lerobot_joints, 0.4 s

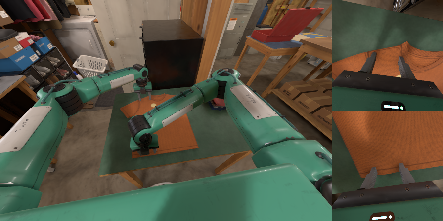R joints 85 10 -103 121 79 -81 113, 344 45 14, -1 0 -100, 0 -100 0, 56. L joints 84 11 -96 59 89 -81 -132, 728 48 14, 0 0 -100, -1 -100 0, 56. Torso joints 561. Base. Head -9 49. Camera 131 -12 549, 65 -10 -75, -15 -99 0
{"right_j1.pos": 85.5, "right_j2.pos": 9.8, "right_j3.pos": -102.6, "right_j4.pos": 121.1, "right_j5.pos": 79.5, "right_j6.pos": -80.8, "right_j7.pos": 112.8, "right_grip.pos": 51, "left_j1.pos": 84.3, "left_j2.pos": 11.0, "left_j3.pos": -95.5, "left_j4.pos": 58.6, "left_j5.pos": 88.5, "left_j6.pos": -81.0, "left_j7.pos": -132.4, "left_grip.pos": 51, "t1.pos": 560.9, "forward.pos": 0.0, "left.pos": 0.0, "turn_left.pos": 0.0, "pan.pos": -8.6, "tilt.pos": 48.7}

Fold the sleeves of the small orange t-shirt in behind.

{"right_j1.pos": 85.2, "right_j2.pos": 9.9, "right_j3.pos": -102.7, "right_j4.pos": 120.8, "right_j5.pos": 79.6, "right_j6.pos": -80.5, "right_j7.pos": 112.3, "right_grip.pos": 42, "left_j1.pos": 84.2, "left_j2.pos": 11.0, "left_j3.pos": -95.6, "left_j4.pos": 58.5, "left_j5.pos": 88.5, "left_j6.pos": -80.9, "left_j7.pos": -132.5, "left_grip.pos": 42, "t1.pos": 559.8, "forward.pos": 0.0, "left.pos": 0.0, "turn_left.pos": 0.0, "pan.pos": -8.6, "tilt.pos": 48.7}
